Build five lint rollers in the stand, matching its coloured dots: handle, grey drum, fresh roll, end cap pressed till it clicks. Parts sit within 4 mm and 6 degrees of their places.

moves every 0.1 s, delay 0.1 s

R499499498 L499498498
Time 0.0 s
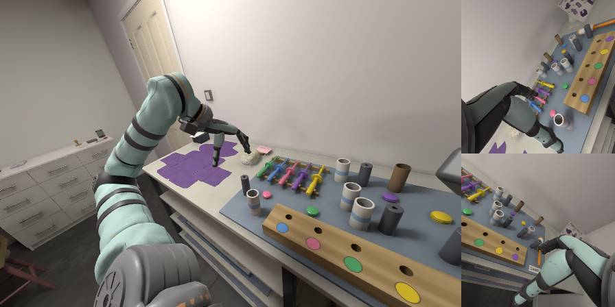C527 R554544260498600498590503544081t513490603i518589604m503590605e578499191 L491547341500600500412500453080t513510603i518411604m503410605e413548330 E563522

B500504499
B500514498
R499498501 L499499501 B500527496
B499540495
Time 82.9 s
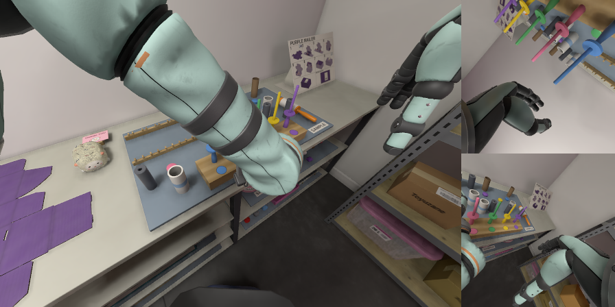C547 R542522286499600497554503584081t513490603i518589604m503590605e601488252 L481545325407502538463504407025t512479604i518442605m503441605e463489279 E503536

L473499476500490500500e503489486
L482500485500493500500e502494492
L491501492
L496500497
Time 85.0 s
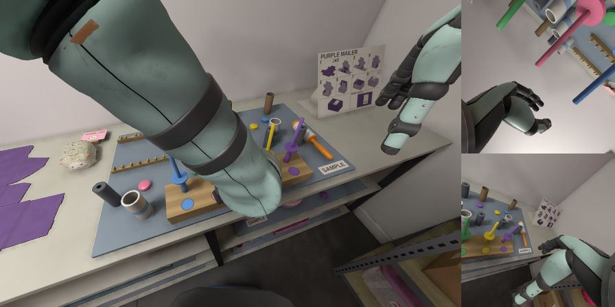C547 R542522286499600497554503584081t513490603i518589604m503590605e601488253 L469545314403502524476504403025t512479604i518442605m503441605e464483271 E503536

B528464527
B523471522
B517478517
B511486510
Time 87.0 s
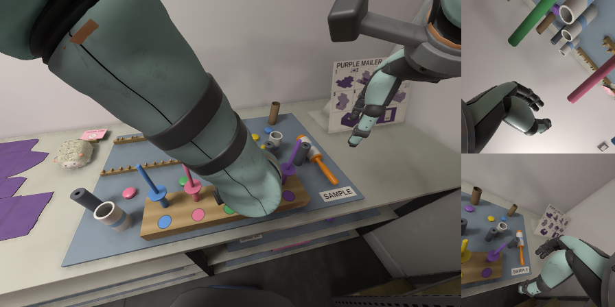C547 R546535300499600497554503584055t513505605i518572606m503573605e605495259 L469545314403502524476504403025t512479604i518442605m503441605e464483271 E503536

R511535536502500500500t500504500i500497500m500496500
R512535537t501513498i500491499m500493499
R512535537t499496500i500502500m500499500
R512535536
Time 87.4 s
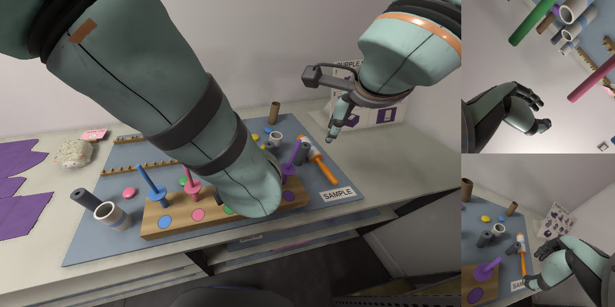C547 R552551316499600498554502584039t513515604i518566605m504567605e607504266 L469545314403502524476504403025t512479604i518442605m503441605e464483271 E503536

R512535536502500499500
R512535536
R511536535
R510535534
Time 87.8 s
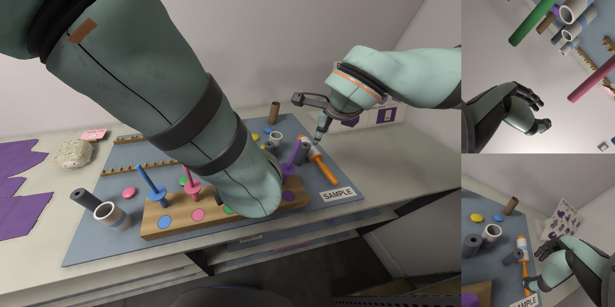C547 R558568333500600498554501584043t512512604i518568605m503568605e607514273 L469545313403502524476504403025t512479604i518442605m503441605e464483271 E503536

R509532529502500500500 L499499499
R506525520
R503517510
R501508503
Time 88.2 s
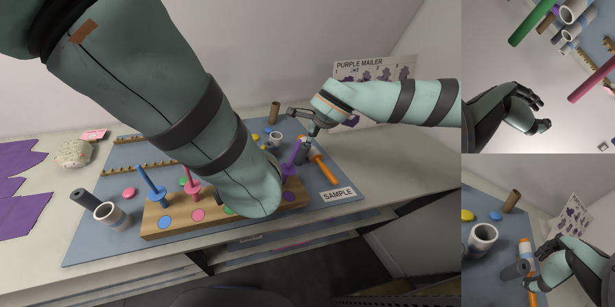C547 R562582345500600499554500584044t512511604i518568605m503568605e606522279 L469545313403502524476504403025t512479604i518442605m503441605e464483270 E503536

hold
R499498499
hold
hold
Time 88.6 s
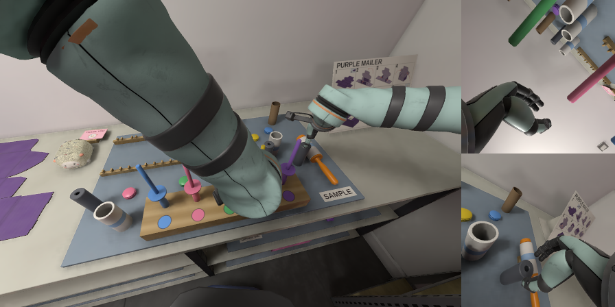C547 R562585347500600500554500584044t512511604i518568605m503568605e606524280 L469545313403502524476504403025t512479604i518442605m503441605e464483271 E503536

R499503501
R499507501
R499511501
R499514500
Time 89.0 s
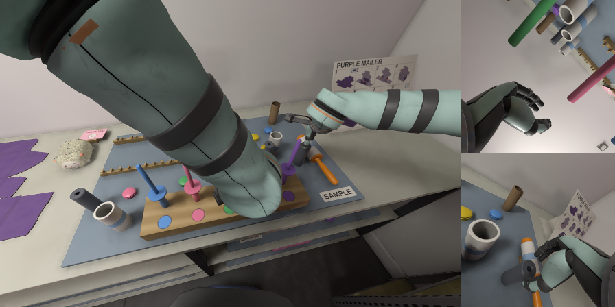C547 R562588347500600500554500584044t512511604i518568605m503568605e606525280 L469545313403502524476504403025t512479604i518442605m503441605e464483271 E503536

R499513499500500500500
R499509499t500503500i500497500m500498500
R499504499t500509500i500492500m500492500
Rt500511500i500488500m500488500
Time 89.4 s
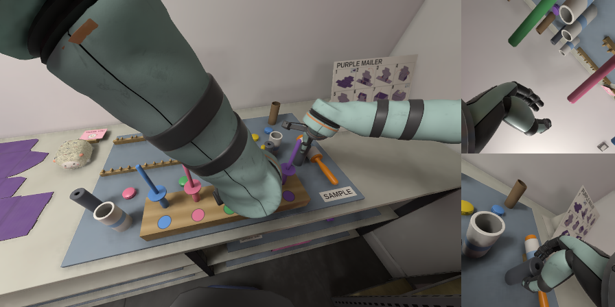C547 R562593347500600500554500584041t512513604i518566605m504567605e605528281 L469545313403502524476504403025t512479604i518442605m503441605e464483271 E503536

R499499499t501504500i500498500m500499500
Rt501504500i500498500m500501500
Rt501507499i500497499m500500499
Rm500497500
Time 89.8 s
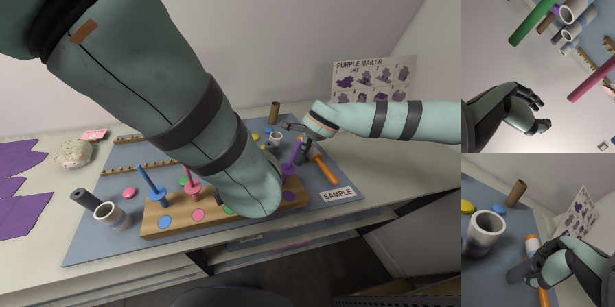C547 R562594347500600500554500584031t513518604i518562606m503562605e605528282 L469545313403502524476504403025t512479604i518442605m503441605e464483271 E503536

R499497499 L499499500t501504501i500497500m500497501
R499491499t500505499m500498500 L498498503499501498500t501509501i500491500m500491501
R499482499 L497498508497501494500t500514500i500486500m500486500
R498469499500501500500 L496498515496502490500t500512500
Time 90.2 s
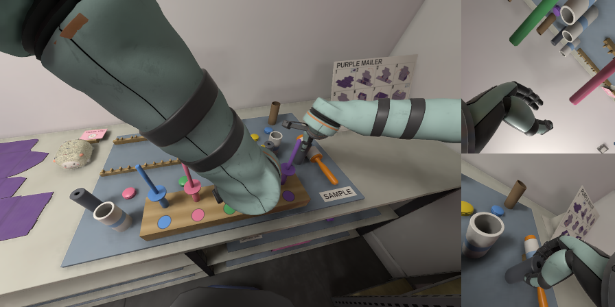C547 R562591347500600500554500584030t513519604i518561605m503561605e605527281 L469545315403505525475503403036t513485605i518436605m503436606e463483271 E503536

R498457499500502500500 L494497521494503487500
R498450499500502500500 L493496525493503485500e448517527
R499447499500502500500 L493496527493503484500e446523527
R499447499500503499500 L493497528493504484500
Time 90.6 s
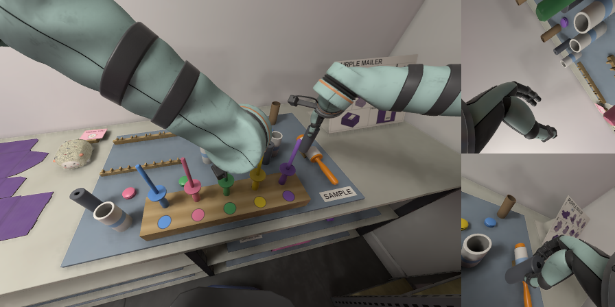C547 R562573347500600500557500582030t513518604i518561605m503561605e605519279 L468545325408527526472499404054t513494605i518427605m503427605e445486280 E503536

R499446499500503499500 L493497528493504484500
R496447497500503500500 L492497528493504484500
R492448494500503500500 L492496528493504484500
R484450490500504500500 L493496528493504484500
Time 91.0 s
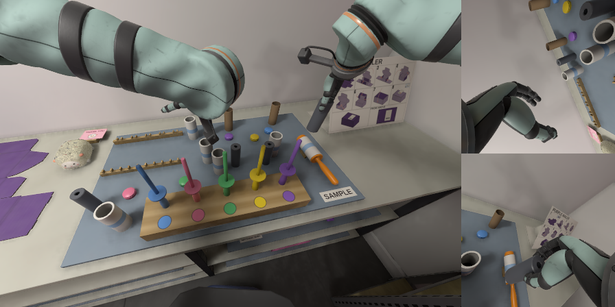C547 R561550347500600500560500580030t513518604i518561605m503561605e602509275 L465545338419552526467496406055t513495605i518427605m503427605e425498288 E503536

R477454486500504500500 L493497528493504483500
R469464482500505499500 L493497528493504483500
R462472478500505499500 L493497528493504483500
R458482476500505500500 L493497528493504484500
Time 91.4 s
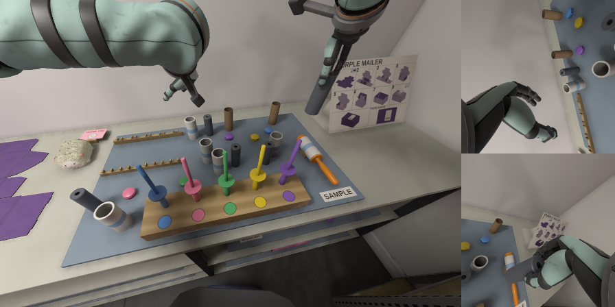C547 R550532340500600500566500575030t513518604i518561605m503561605e593498274 L462545351436574522461494408055t513495605i518427605m503427605e414508290 E503536

R456490474500505500500 L494498528493504484500
R455495474500505500500 L495498528493504483500
R455497474499505500500e467492507 L495498528494504483500
R455498473499505500500 L495499529494504483500
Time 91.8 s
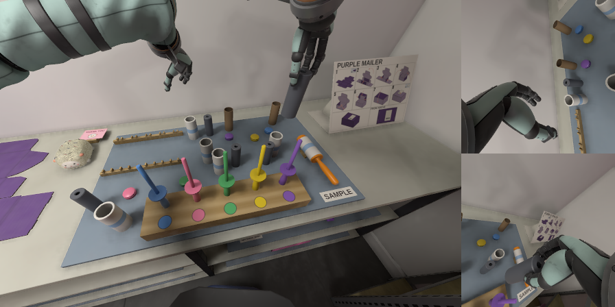C547 R530528329500600500571499570030t513518604i518561605m503561605e580490274 L460545364458589516455495411055t513495605i518427605m503427605e410515292 E503536

R456499473500505501500 L495501528493505483500
R456500473500505501500 L496507528493505483500
R456500474500505500500 L496515528493504484500
R459502475500504500500 L497527524494503486500
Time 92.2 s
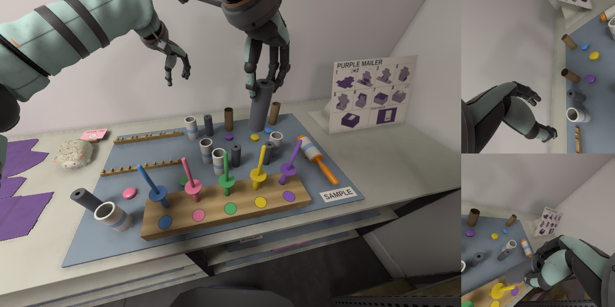C547 R510529317500600500577499564030t513518604i518561605m503561605e564487275 L458548377483598507449497414055t513495605i518427605m503427605e412522296 E503536

R463504477499503501500 L498538520496502488500
R474506484499503501500 L499546513497502491500
R486507491 L501549507498501495500
R496504495 L502548503500500498500
